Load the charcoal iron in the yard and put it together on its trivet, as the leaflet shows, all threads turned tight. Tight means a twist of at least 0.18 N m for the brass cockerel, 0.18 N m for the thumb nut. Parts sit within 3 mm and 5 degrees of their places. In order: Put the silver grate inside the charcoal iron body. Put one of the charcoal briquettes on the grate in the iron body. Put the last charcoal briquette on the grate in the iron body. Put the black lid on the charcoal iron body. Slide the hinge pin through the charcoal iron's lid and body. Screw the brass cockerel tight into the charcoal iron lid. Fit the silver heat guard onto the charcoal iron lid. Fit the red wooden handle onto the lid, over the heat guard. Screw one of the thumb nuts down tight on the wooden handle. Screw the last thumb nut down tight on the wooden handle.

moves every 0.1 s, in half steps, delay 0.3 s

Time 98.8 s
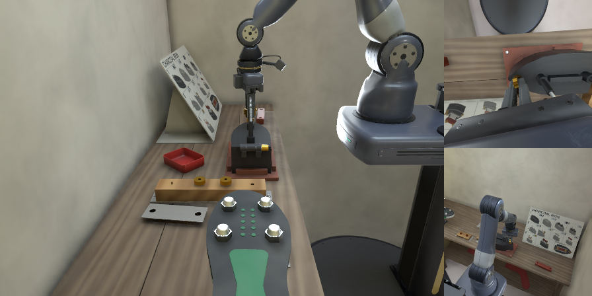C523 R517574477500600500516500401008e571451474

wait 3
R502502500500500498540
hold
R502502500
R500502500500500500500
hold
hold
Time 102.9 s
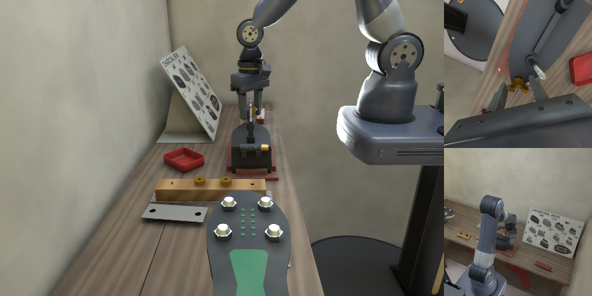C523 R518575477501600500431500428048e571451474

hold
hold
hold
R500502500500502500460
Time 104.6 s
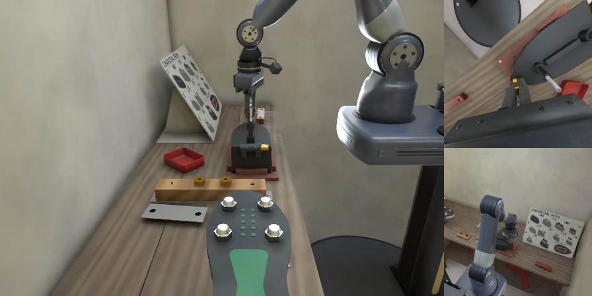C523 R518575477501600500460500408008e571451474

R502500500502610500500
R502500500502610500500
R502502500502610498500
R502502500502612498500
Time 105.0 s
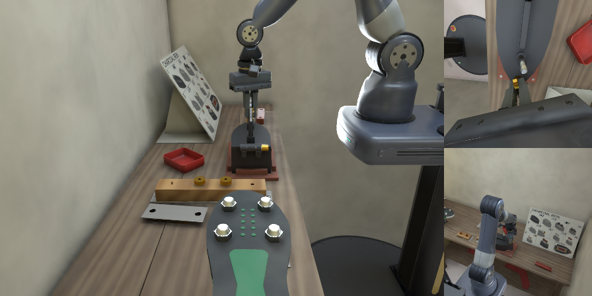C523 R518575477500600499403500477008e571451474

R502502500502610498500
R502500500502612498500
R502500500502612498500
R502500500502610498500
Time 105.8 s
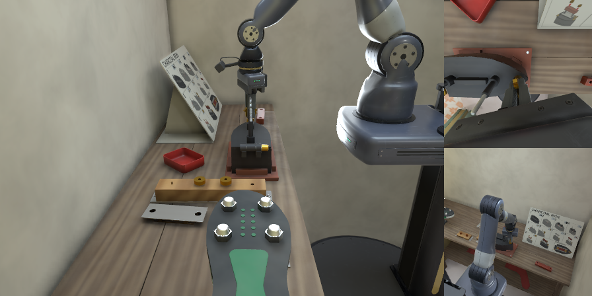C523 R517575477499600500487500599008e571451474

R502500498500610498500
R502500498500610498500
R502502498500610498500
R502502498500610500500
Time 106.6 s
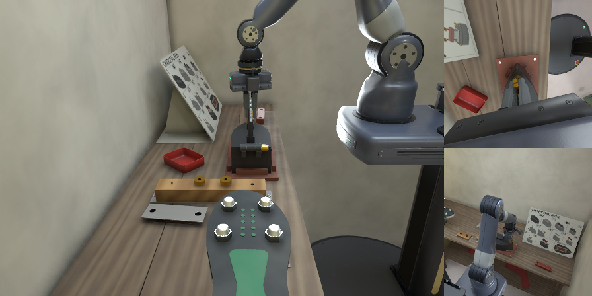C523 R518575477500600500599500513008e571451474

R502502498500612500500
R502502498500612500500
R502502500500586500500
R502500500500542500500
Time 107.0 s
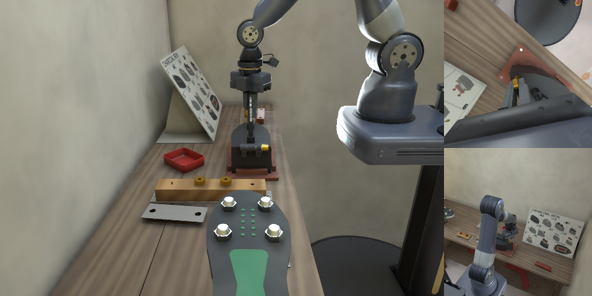C523 R518575477500600500569500428008e571451474

hold
hold
R500500498500500500540
hold
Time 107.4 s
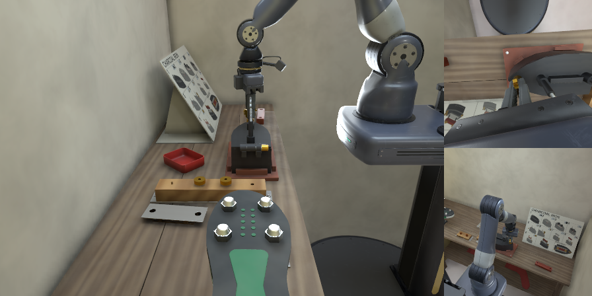C523 R518575477500600500517500401008e571451474

hold
hold
R502502502
hold
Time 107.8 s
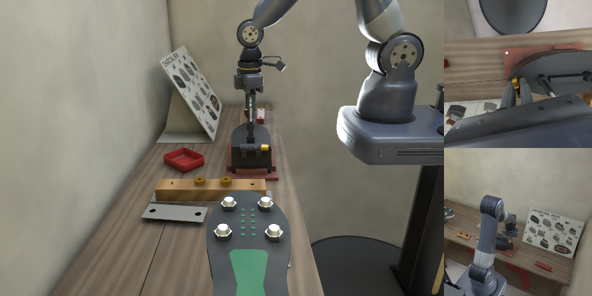C523 R518575476500600500515500401016e571451474

hold
R500502500
R500502500500492500500
R500502500500454500500
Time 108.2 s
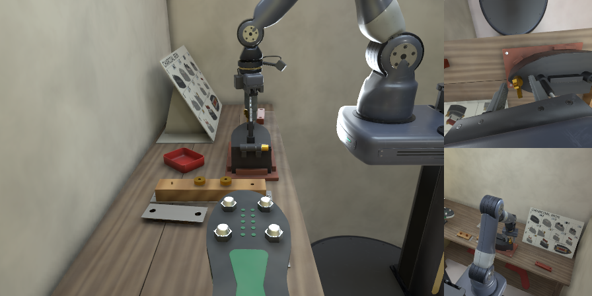C523 R518575476500600500515500401047e571451474

R500502500500412500500
R500502500500392500500
R500502500500390500500
R500502500498390500500
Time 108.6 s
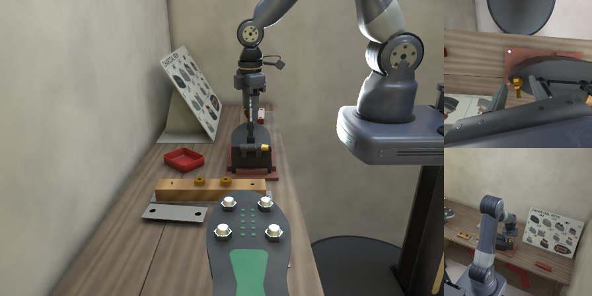C523 R518575476500600500538500408048e571451474

R502502500498390500500
R502502502500388500500
R500502502500390500500
R500502500500390500500
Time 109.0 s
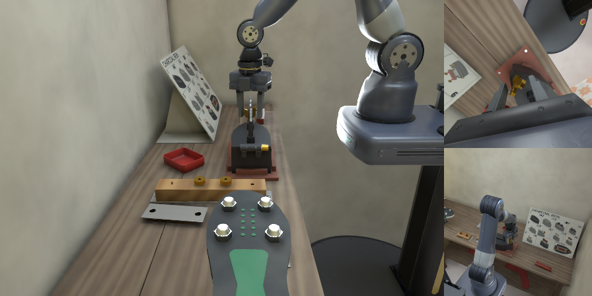C523 R518575476500600500594500466048e571451474

R500502500500388500500
R500500500500388500500
R500502500498390498500
R502502500498390498500
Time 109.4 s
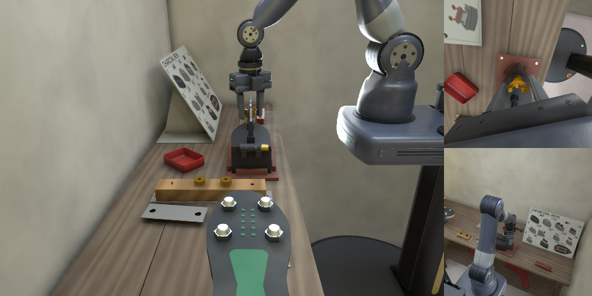C523 R518575477500600500593500538048e571451474

R502502500500388500500
R500500500500390502500
R500502500500390500500
R500502502500390500500
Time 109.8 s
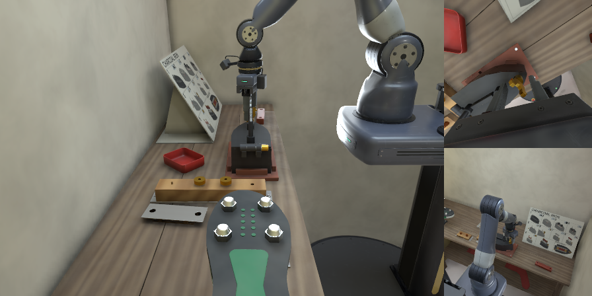C523 R518575476501600500524500597048e571452474

R500502500500390500500
R502502500500390500500
R502502500500388498500
R500502502498388498500
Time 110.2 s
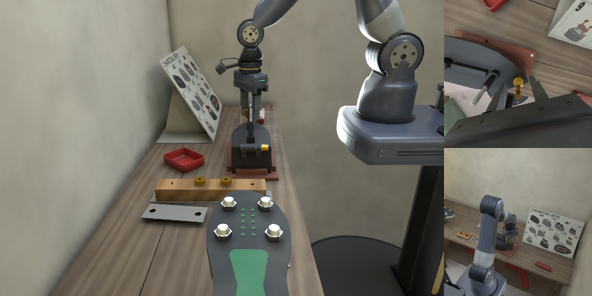C523 R518575476500600500453500588048e571451474

R500502500498388500500
R500502500500390502500
R500500500500388500500
R500502500500390500500
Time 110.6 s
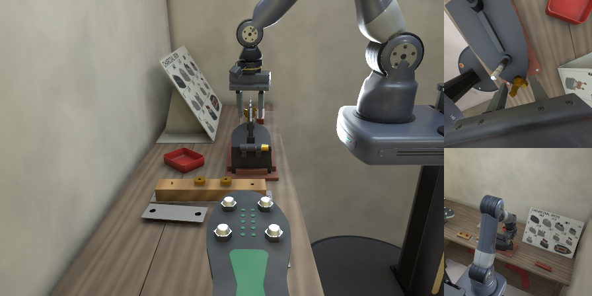C523 R518575477501600500401501514048e571451474

R502502500498390500500
R502502500498388500500
R500502502500396500500
R500502502500436500500
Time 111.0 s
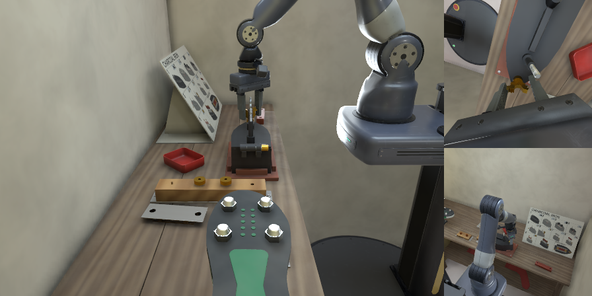C523 R517575476500600500417500444048e571451474

hold
hold
hold
R500502500500500500460
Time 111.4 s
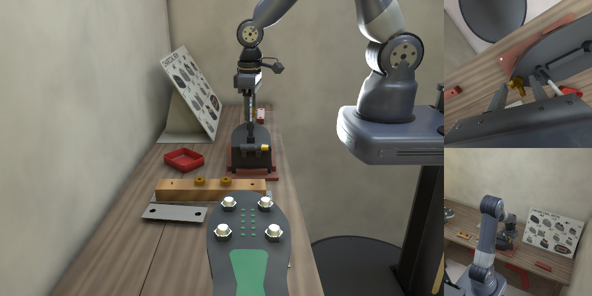C523 R518575477501600500474500403048e571451474

R500502500500500500460
R502502500500500500460
R502502500500500500466
hold
hold
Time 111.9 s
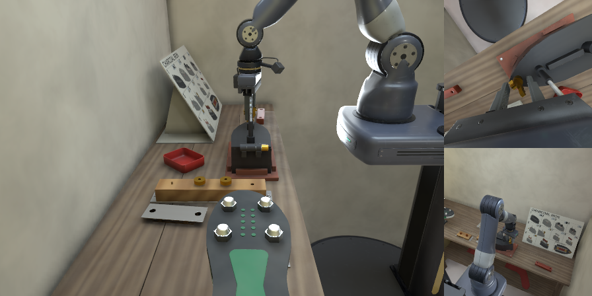C523 R518575476501600500474500403034e571451474

hold
hold
R500500500500528500500
R500500500500574500500
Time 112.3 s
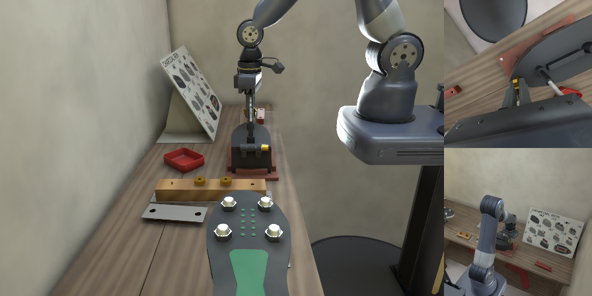C523 R518575477501600500474500403008e571451474

R500502500502606500500
R500502500502616500500
R500502500502620500500
R500502500502620500500
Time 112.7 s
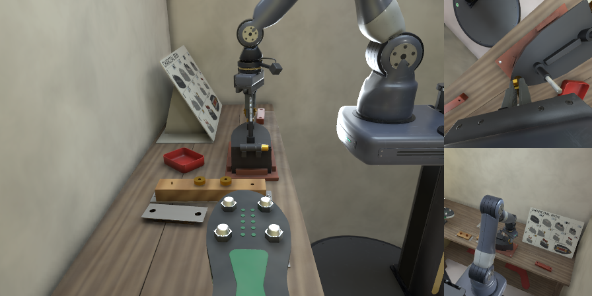C523 R518575477501600500459500409008e571451474

R500502502502618500500
R502502502502618500500
R502502502502618498500
R502502500502618498500
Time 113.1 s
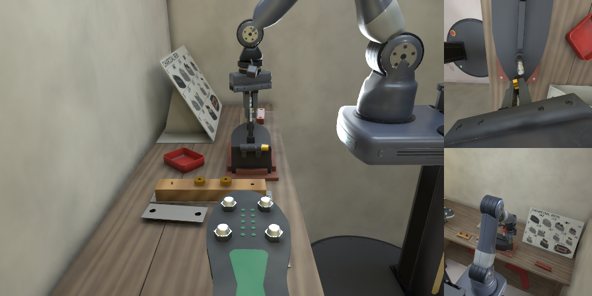C523 R518575476500600499401500484008e571451474

R502502500502618498500
R502502500502620498500
R504502500502620498500
R504502500500618498500
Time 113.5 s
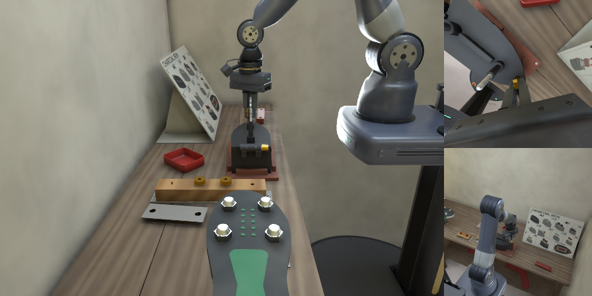C523 R517575476499600499425500566008e571451474

R504502500500618498500
R504502500500620498500
R504502498500620498500
R504502498500618498500
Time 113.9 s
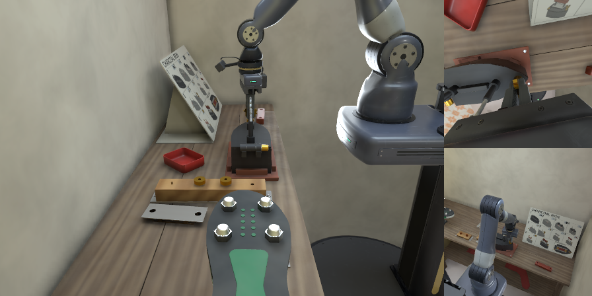C523 R517575477499600500504500600008e571451474

R502502498500602498500
R502502498500574498500
R502502498500554498500
R502500498500550500500
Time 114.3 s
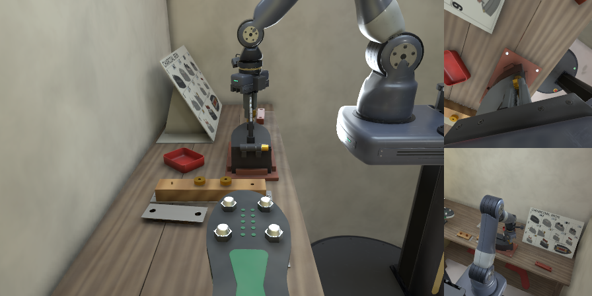C523 R517575477500600500581500559008e571451474

R502500498500550500500
R502500498500552500500
R500500498500542500500
R500500498500522500500
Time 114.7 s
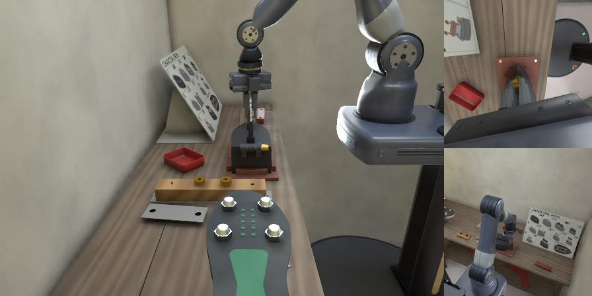C523 R518575477500600500598500521008e571451474

hold
hold
R500500498500504500521
hold
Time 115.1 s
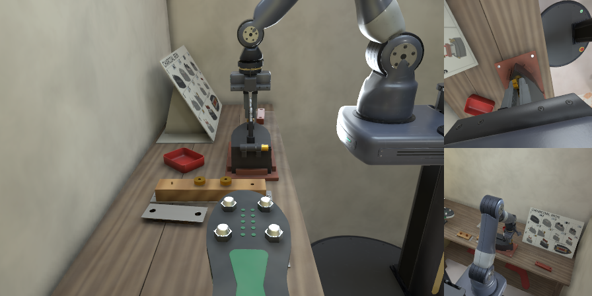C523 R518575477500600500600500492009e571451474

hold
hold
hold
hold
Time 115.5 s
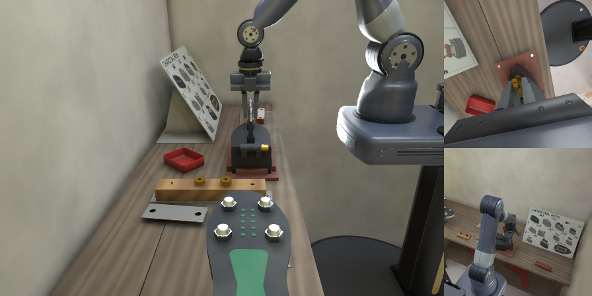C523 R518575476500600500600500491018e571451474

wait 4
R500502502
hold
hold
hold
R500488500
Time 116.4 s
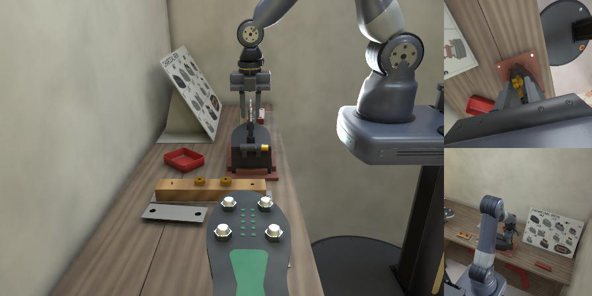C523 R518575477500600500599500490030e571451474

R500472500
R498446496500498500500
R494424490500494504500
R485416472502482514500
R469420449503468524500
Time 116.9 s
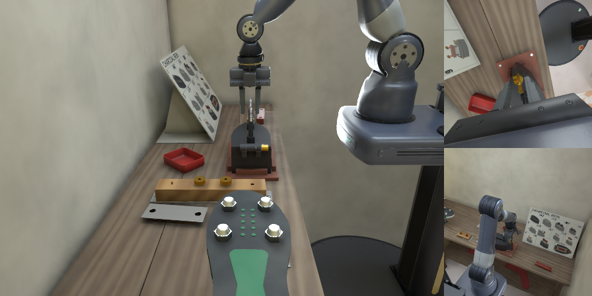C523 R517570477500600500600500490030e573450474

R458444427503458528500
R450470413501454528500
R446500407499454524500
R446522407500458520500
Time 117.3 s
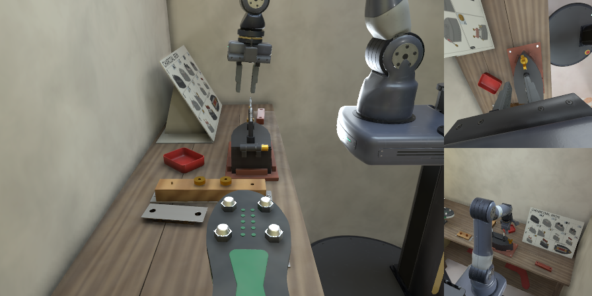C523 R512552468487599501599513508030e587445471

R448540407500460518500
R450548409500462516505
R450548413504462514500
R450550413510462514508
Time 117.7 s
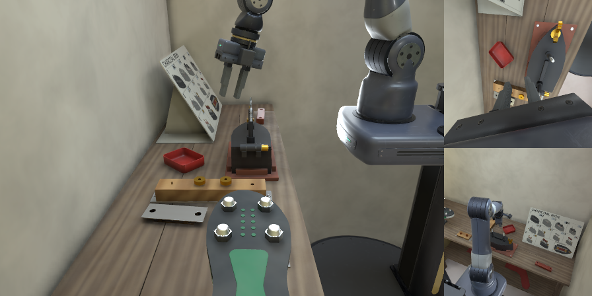C523 R501553448471596495587529539030e585446466

R450550415514462514500
R450552417520462514508
R450550419524462515500
R452550419528462513508
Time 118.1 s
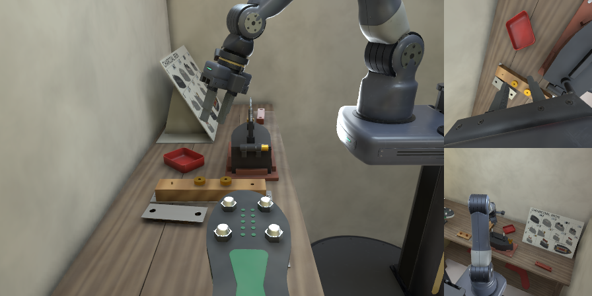C523 R490563429463592490569534564041e572452457

R452548421530462511500
R456544427532466509506
R461540437528470507500
R467534447524474507504
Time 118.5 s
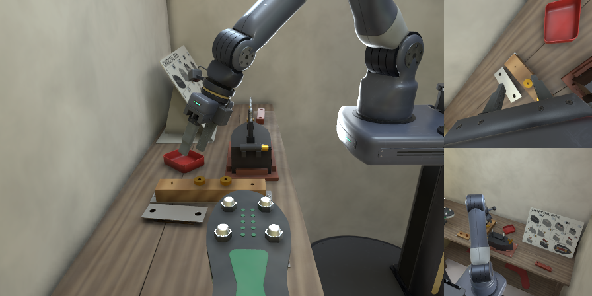C523 R479573410457590497544524586057e560463444

R473526459520480504500
R479520466516484504500
R486512478510490502500
R492508488506494502500
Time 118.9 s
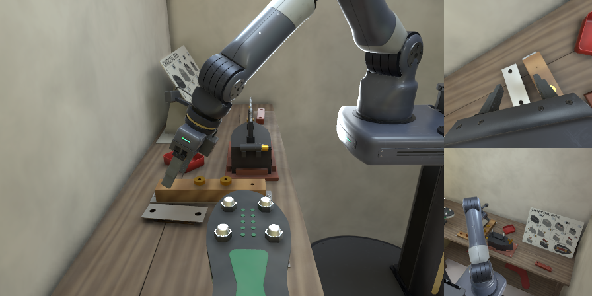C523 R470581397452588505523507597067e553476432

hold
R500502500
hold
hold
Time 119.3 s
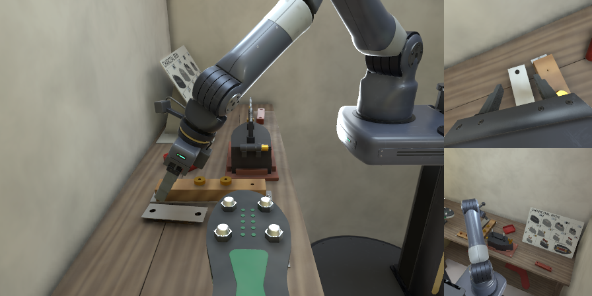C523 R467584393451587508516500599067e551482427

R498514500
R494528500
R488542502
R486548504
R490548504
R490542502
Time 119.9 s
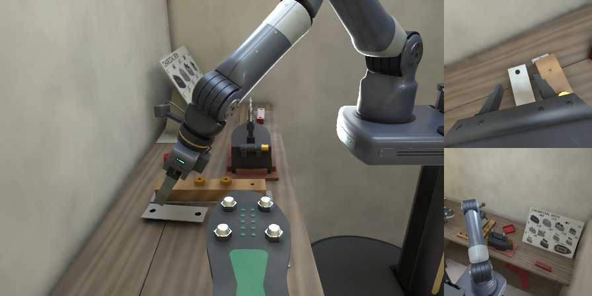C523 R467586392450586508516500599067e550484426

R494530502
R496518504
R498506502
hold
